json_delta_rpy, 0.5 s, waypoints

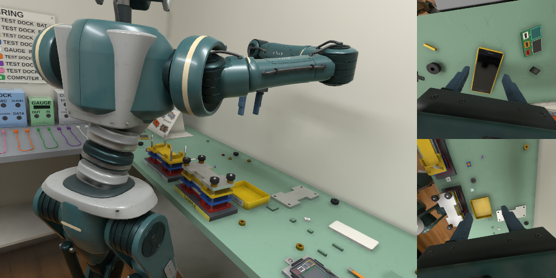R 393 -251 1102, 0 1 -100, 87 -49 0, 65. L 587 383 859, 0 0 -100, 76 65 0, 74. Base. Camera -527 -470 1269, 89 35 -29, 39 -91 11

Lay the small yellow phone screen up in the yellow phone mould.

{"right": {"position": {"x": 9.2, "y": -57.0, "z": 30.0}, "rotation": {"roll": -0.6, "pitch": 0.1, "yaw": -0.6}}, "left": {"position": {"x": 1.8, "y": 0.8, "z": -2.0}, "rotation": {"roll": 0.1, "pitch": -0.3, "yaw": -0.1}}, "base": {"forward": -0.1, "left": -0.4, "turn_left": 0.0}}
